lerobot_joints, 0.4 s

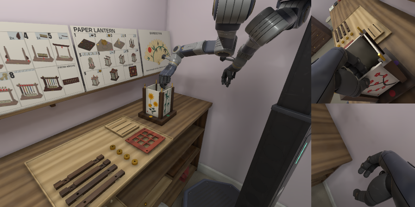R joints -97 76 139 132 -24 -33 -30, 303 -199 217, 0 0 -100, 83 -56 0, 34, tips 15 23 125, 24 71 126, 6 71 125, -10 40 67, -21 39 60. L joints -52 64 87 53 -104 -87 108, 511 138 190, 1 2 -100, 28 -96 -1, 0, tips 15 -39 123, 21 -55 125, 4 -54 124, -10 -40 66, -21 -39 60. Torso joints 726. Base. Camera -256 693 498, 76 -49 -41, -53 -85 3
{"right_j1.pos": -96.9, "right_j2.pos": 75.6, "right_j3.pos": 139.3, "right_j4.pos": 131.5, "right_j5.pos": -24.0, "right_j6.pos": -32.9, "right_j7.pos": -30.1, "right_grip.pos": 35, "right_thumb_x.pos": 14.9, "right_thumb_y.pos": 22.6, "right_thumb_z.pos": 124.6, "right_index_x.pos": 23.8, "right_index_y.pos": 71.3, "right_index_z.pos": 125.5, "right_middle_x.pos": 6.3, "right_middle_y.pos": 71.2, "right_middle_z.pos": 125.1, "right_ring_x.pos": -9.8, "right_ring_y.pos": 40.2, "right_ring_z.pos": 66.6, "right_little_x.pos": -21.2, "right_little_y.pos": 39.2, "right_little_z.pos": 59.9, "left_j1.pos": -51.7, "left_j2.pos": 64.3, "left_j3.pos": 87.0, "left_j4.pos": 53.2, "left_j5.pos": -104.3, "left_j6.pos": -86.8, "left_j7.pos": 108.2, "left_grip.pos": 0, "left_thumb_x.pos": 15.1, "left_thumb_y.pos": -39.2, "left_thumb_z.pos": 123.1, "left_index_x.pos": 21.5, "left_index_y.pos": -54.8, "left_index_z.pos": 124.8, "left_middle_x.pos": 4.0, "left_middle_y.pos": -53.8, "left_middle_z.pos": 124.2, "left_ring_x.pos": -9.7, "left_ring_y.pos": -40.3, "left_ring_z.pos": 65.6, "left_little_x.pos": -21.4, "left_little_y.pos": -39.1, "left_little_z.pos": 59.6, "t1.pos": 726.2, "forward.pos": 0.0, "left.pos": 0.0, "turn_left.pos": 0.0}

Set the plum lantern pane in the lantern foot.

{"right_j1.pos": -96.9, "right_j2.pos": 75.6, "right_j3.pos": 139.3, "right_j4.pos": 131.6, "right_j5.pos": -24.0, "right_j6.pos": -32.9, "right_j7.pos": -30.1, "right_grip.pos": 35, "right_thumb_x.pos": 15.0, "right_thumb_y.pos": 22.8, "right_thumb_z.pos": 124.6, "right_index_x.pos": 23.7, "right_index_y.pos": 70.9, "right_index_z.pos": 125.5, "right_middle_x.pos": 6.3, "right_middle_y.pos": 70.7, "right_middle_z.pos": 125.0, "right_ring_x.pos": -9.9, "right_ring_y.pos": 41.1, "right_ring_z.pos": 66.1, "right_little_x.pos": -21.3, "right_little_y.pos": 39.1, "right_little_z.pos": 59.7, "left_j1.pos": -51.8, "left_j2.pos": 64.2, "left_j3.pos": 87.0, "left_j4.pos": 53.4, "left_j5.pos": -104.3, "left_j6.pos": -86.8, "left_j7.pos": 108.0, "left_grip.pos": 3, "left_thumb_x.pos": 15.0, "left_thumb_y.pos": -34.9, "left_thumb_z.pos": 123.9, "left_index_x.pos": 20.5, "left_index_y.pos": -55.1, "left_index_z.pos": 125.0, "left_middle_x.pos": 4.7, "left_middle_y.pos": -53.3, "left_middle_z.pos": 123.3, "left_ring_x.pos": -9.7, "left_ring_y.pos": -40.1, "left_ring_z.pos": 65.7, "left_little_x.pos": -21.4, "left_little_y.pos": -39.1, "left_little_z.pos": 60.0, "t1.pos": 726.1, "forward.pos": 0.0, "left.pos": -0.1, "turn_left.pos": 0.0}
